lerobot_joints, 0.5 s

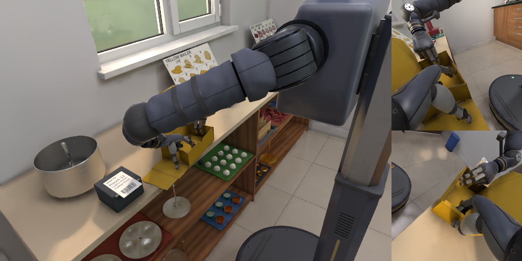R joints 45 22 -58 69 82 -69 -74, 524 -59 822, 5 0 -100, -21 98 -1, 4, tips 17 44 124, 23 63 124, 6 62 122, -10 44 56, -22 42 51. L joints 64 35 -104 63 -33 59 94, 459 133 817, -37 -22 -90, -5 98 -21, 96, tips 15 12 123, 24 -106 124, 6 -106 125, -10 -40 68, -23 -38 59. Torso joints 776. Base. Camera -120 715 1433, 56 -64 -52, -78 -62 -8
{"right_j1.pos": 44.8, "right_j2.pos": 21.7, "right_j3.pos": -58.0, "right_j4.pos": 68.9, "right_j5.pos": 81.5, "right_j6.pos": -68.7, "right_j7.pos": -73.9, "right_grip.pos": 4, "right_thumb_x.pos": 17.0, "right_thumb_y.pos": 43.7, "right_thumb_z.pos": 123.7, "right_index_x.pos": 22.7, "right_index_y.pos": 63.1, "right_index_z.pos": 123.6, "right_middle_x.pos": 6.3, "right_middle_y.pos": 62.2, "right_middle_z.pos": 122.3, "right_ring_x.pos": -10.1, "right_ring_y.pos": 44.0, "right_ring_z.pos": 56.0, "right_little_x.pos": -21.9, "right_little_y.pos": 41.6, "right_little_z.pos": 51.1, "left_j1.pos": 63.5, "left_j2.pos": 35.1, "left_j3.pos": -104.0, "left_j4.pos": 63.3, "left_j5.pos": -33.4, "left_j6.pos": 59.4, "left_j7.pos": 93.9, "left_grip.pos": 100, "left_thumb_x.pos": 14.8, "left_thumb_y.pos": 12.2, "left_thumb_z.pos": 123.0, "left_index_x.pos": 23.7, "left_index_y.pos": -105.7, "left_index_z.pos": 124.1, "left_middle_x.pos": 6.2, "left_middle_y.pos": -106.5, "left_middle_z.pos": 125.4, "left_ring_x.pos": -10.2, "left_ring_y.pos": -40.1, "left_ring_z.pos": 67.9, "left_little_x.pos": -23.0, "left_little_y.pos": -38.5, "left_little_z.pos": 59.4, "t1.pos": 775.8, "forward.pos": 0.0, "left.pos": 0.0, "turn_left.pos": 0.0}

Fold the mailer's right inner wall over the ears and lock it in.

{"right_j1.pos": 44.0, "right_j2.pos": 19.9, "right_j3.pos": -56.8, "right_j4.pos": 62.5, "right_j5.pos": 84.8, "right_j6.pos": -69.5, "right_j7.pos": -76.7, "right_grip.pos": 0, "right_thumb_x.pos": 19.4, "right_thumb_y.pos": 72.8, "right_thumb_z.pos": 108.2, "right_index_x.pos": 22.1, "right_index_y.pos": 56.8, "right_index_z.pos": 121.7, "right_middle_x.pos": 6.2, "right_middle_y.pos": 56.7, "right_middle_z.pos": 120.2, "right_ring_x.pos": -10.0, "right_ring_y.pos": 42.9, "right_ring_z.pos": 56.3, "right_little_x.pos": -21.2, "right_little_y.pos": 40.9, "right_little_z.pos": 51.8, "left_j1.pos": 62.1, "left_j2.pos": 34.3, "left_j3.pos": -104.2, "left_j4.pos": 61.3, "left_j5.pos": -33.0, "left_j6.pos": 60.8, "left_j7.pos": 93.2, "left_grip.pos": 100, "left_thumb_x.pos": 14.8, "left_thumb_y.pos": 12.5, "left_thumb_z.pos": 122.5, "left_index_x.pos": 23.6, "left_index_y.pos": -106.0, "left_index_z.pos": 123.9, "left_middle_x.pos": 6.6, "left_middle_y.pos": -106.3, "left_middle_z.pos": 124.8, "left_ring_x.pos": -10.2, "left_ring_y.pos": -39.6, "left_ring_z.pos": 67.4, "left_little_x.pos": -22.7, "left_little_y.pos": -39.1, "left_little_z.pos": 60.2, "t1.pos": 774.9, "forward.pos": 0.0, "left.pos": 0.0, "turn_left.pos": 0.0}
